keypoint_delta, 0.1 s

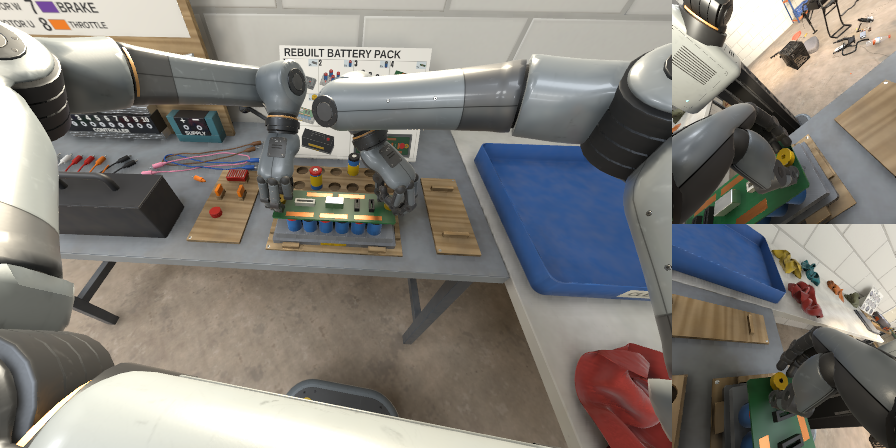R 118 388 370, 0 100 -1, 74 0 -67, 29, tips 17 24 124, 26 70 125, 6 70 124, -13 40 67. L -127 392 387, 0 100 -1, 11 1 99, 29, tips 17 -24 123, 26 -70 125, 6 -70 125, -13 -40 66. Base. Head 9 52. Camera 496, 0 78 62, 100 0 0

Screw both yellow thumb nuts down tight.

R500502500503499498496499504t500500500i500500501m500499500r500500499 L500500500500500504499500495t500500500i500500500m500499500r500499499 B500500500
